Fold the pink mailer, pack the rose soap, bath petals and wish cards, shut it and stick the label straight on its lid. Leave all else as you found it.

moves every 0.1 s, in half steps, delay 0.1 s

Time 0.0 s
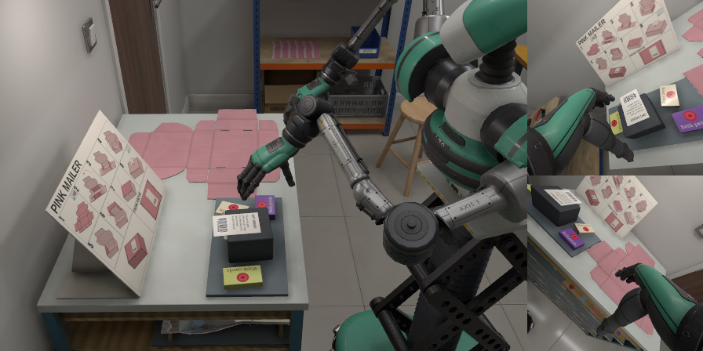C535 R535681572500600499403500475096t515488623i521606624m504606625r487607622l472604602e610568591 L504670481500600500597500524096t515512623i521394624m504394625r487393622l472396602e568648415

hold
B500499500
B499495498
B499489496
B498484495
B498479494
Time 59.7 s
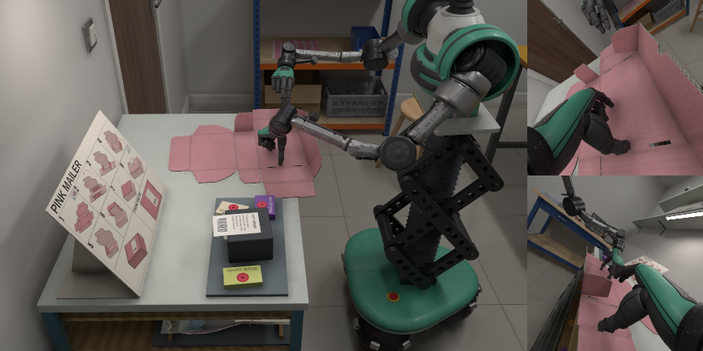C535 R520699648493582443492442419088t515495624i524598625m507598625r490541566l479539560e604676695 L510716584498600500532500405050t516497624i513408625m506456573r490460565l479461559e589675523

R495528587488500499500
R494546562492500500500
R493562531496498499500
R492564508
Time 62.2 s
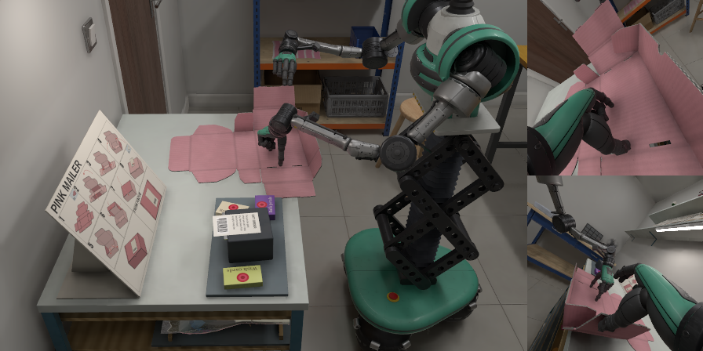C535 R522680638494577437492436423088t515495625i524598625m507598625r490541566l479539559e603675696 L510716584498600500532500405050t516497624i513408625m506456573r490460565l479461559e589676523

R501484433
R501488434
R498496456
R496500483t500502500
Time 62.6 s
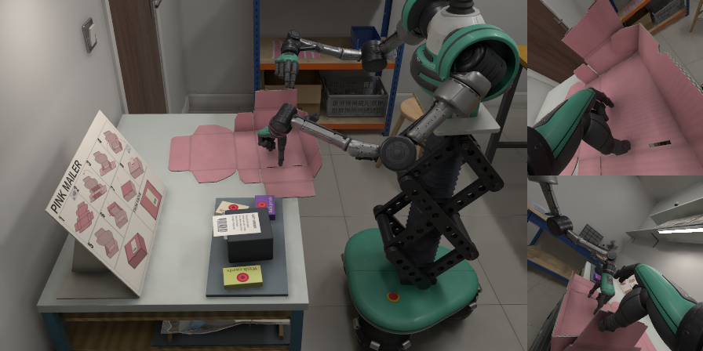C535 R523676624494577437492436423088t514495625i524598625m507598625r490541566l479539559e602677692 L510716584498600500532500405050t516497624i513408625m506456573r490460565l479461559e589676523

hold
hold
R493478513
R489454520t501501500
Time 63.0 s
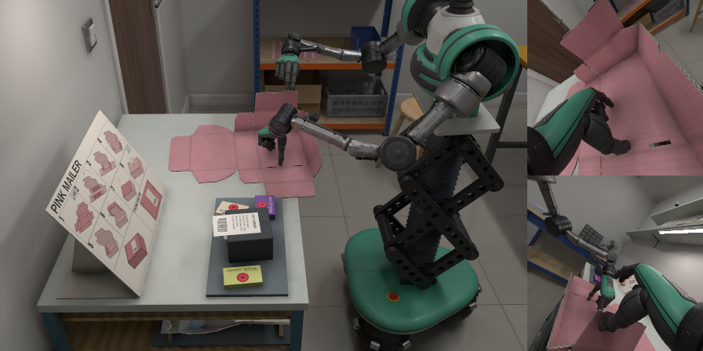C535 R523675622493577436493436423087t514496624i524598625m507598625r490541566l479539559e602678692 L510716584498600500532500405050t516497624i513408625m506456573r490460565l479461559e589676523

R484446517506502499500t501501500i500499500m500499500e477470519
R479456503515502497500t501500500i500497500m500497500
R473478486526502496500t500504500i500498500
R466498470534500495500t500510501i500496501m500495500r500500498l500500498 L505540495
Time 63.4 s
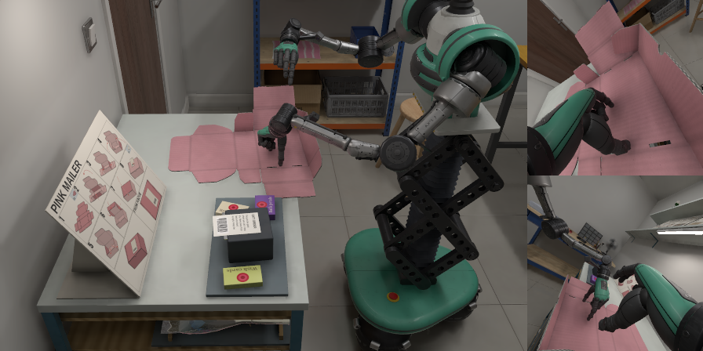C535 R522666625493580440491440421085t515497624i524597626m507597625r490541566l479539559e598672695 L510716584498600500532500405050t516497624i513408625m506456573r490460565l479461559e589675523

R464508461538502494500t500501500i500498500m500498500r500499500l500500501 L505520495
R464510461538502494500t500503500i500498500m500498500l500500501 L505498495
R468510462536502494500t500514500i500493500m500492500r500500499l500500499 L503476497i503500501
R472510463536502496500t500503500i500498500m500495500r500501500l501500500 L499456494i502502500m500500501
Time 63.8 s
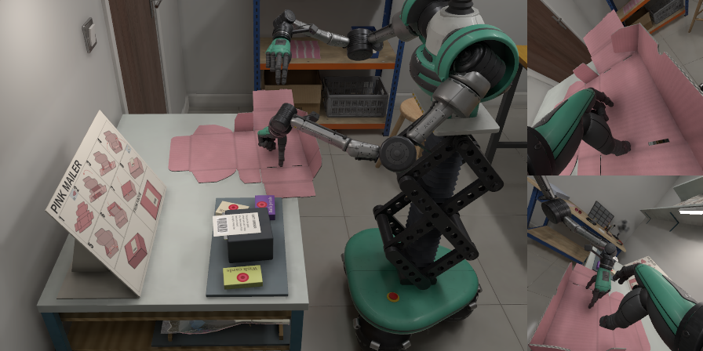C535 R515667619496593463488463408077t515502625i524593626m506593625r490540566l479539560e586665691 L511716584500600499532499405053t515499624i513405625m506456573r490460565l479461559e589676523

R473514463538502496500t500500499i500497499m500496500l501500500 L490456481500498502500t500499500i500502500r500500501l500500501
R474522461538502496500t500498499i500497499m500498500r500500501l500500501 L481472467502496502500t500497500
R475540464533502497500i500496500 L474492459503496503500t500495500i500503500
R478558470529502498500t500508500i500496501m500495500r500500499l500500499 L473502457503496505500t500488501i500511501m500500498r500500499l500499499
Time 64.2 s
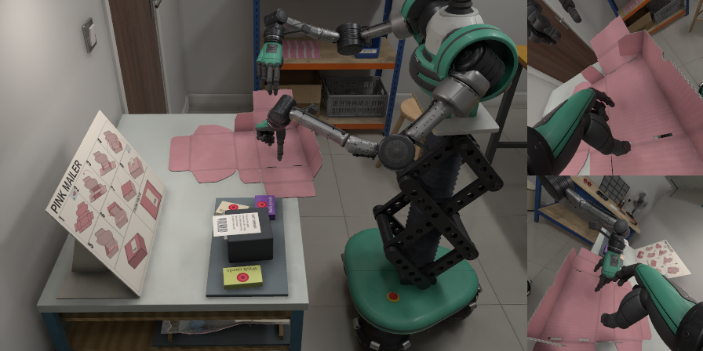C535 R509670613500599489486489402066t515507624i524588625m506587625r490540566l479539559e576656683 L509708580499600498533498406051t515498624i515408625m506456574r490460566l479461560e588673521

R487570485519502498500t499500500i500499500m500499500r499500500l501500500 L473506457503496505500t500498498i500505495m500500501r499500500l500499500
R495574493t500498500r500500501l501500500 L472504459505496505500t500497497i500503499m500500501
R500580500502500502500r500500501l500500501 L474504459505496505500t501489500i501511500m500500499r500499498l500500499
R502582500m500501500 L474504459503496505500t500502497i500501493m501500500r500500501l500501500
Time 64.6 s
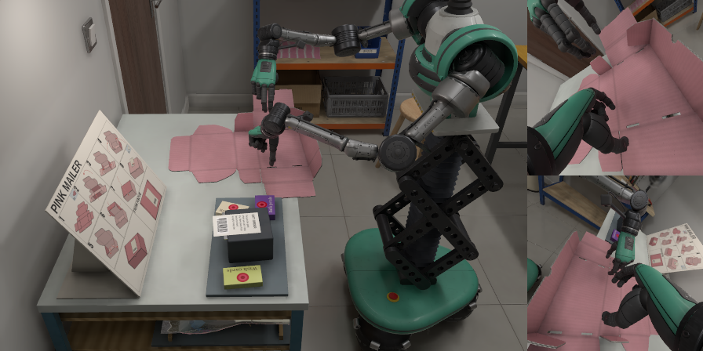C535 R506686609501600503484503401062t515509624i524586625m506585625r490540566l479539560e574658676 L502709570496600502536503407040t515491622i515415624m506457574r490460566l478460559e587671518

R502580500 L473504457503496505500t500502493m500500501r500500501
R502580498500500500500 L473506457505496505500t499503489i499494492m500500501
R502582500 L473506457505496505500t499498491i500501492
R502578500 L474508459503496505500t501495491i501504492
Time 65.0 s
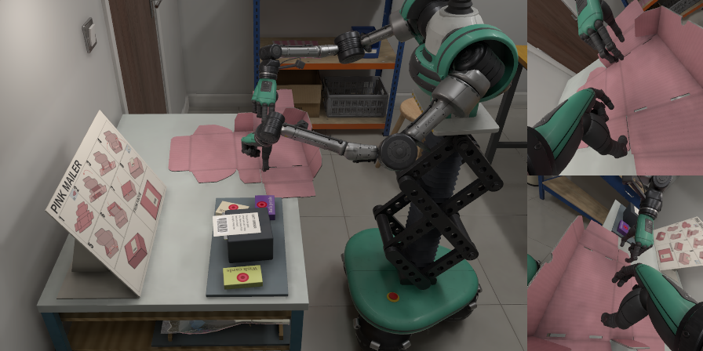C535 R506700609501600503485503401063t515508624i524586625m506585625r490540566l479539560e576662675 L497710563493600504538506408037t515489616i515417616m506457575r490460566l478461559e587670517

R502562502 L477516464503496505500t501495494i501504494
R502544500 L482526471503496505500t500494497i500504500m500500499r500500499
R500528500 L490536481t500490498i501509499m500500497r500500497l501499498
R502522500 L495538493t500499500i500502499m499500500r501500500l501500500
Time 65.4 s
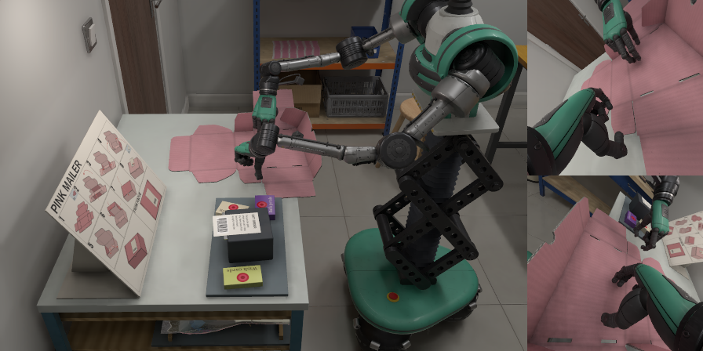C535 R506713609501600503485503401063t515508624i524586625m506586625r490540566l479539560e578666673 L492713555490599506540510409029t516483607i516422608m506456574r490460566l478461559e586669517

R502526502 L500526500t500503499i500498498m500500501r500500501
R502532502m500502501 Lt500505500
R501534504i500501501m500503501 Li500498500
Rt500501500m500504502
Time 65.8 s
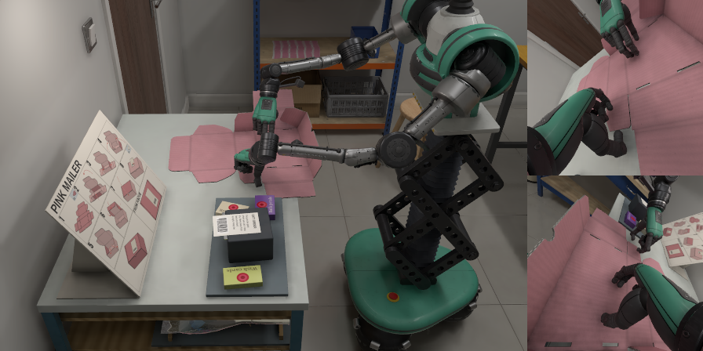C535 R506714609499600500485500401061t515507624i524584625m507583624r490540566l479539560e579667673 L492718555489599506540510409027t516483607i516424607m506456574r490460566l479461559e586670519

Ri500502501m499505502
hold
Rm499506502
Ri500503501
